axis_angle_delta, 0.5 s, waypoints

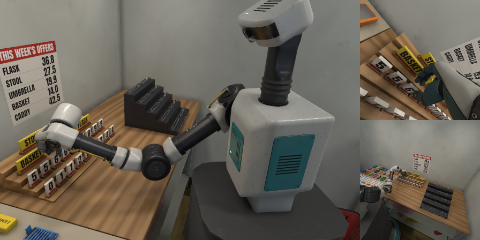R 662 -268 102, -5 -31 -95, 93 -35 7, 19, tips 15 30 124, 24 63 125, 6 64 125, -10 41 66, -21 39 60. Base. Camera 330 480 619, -15 -88 -44, -99 12 9

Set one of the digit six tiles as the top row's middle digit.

position: 0.1 -0.1 -2.2; gripper: 0.2; thumb: 0.0 0.8 0.0; index: 0.0 -0.9 0.0; middle: 0.0 -0.9 0.0; ring: 0.0 0.0 0.0; little: 0.1 0.0 0.0
base: 0.0 0.0 0.0
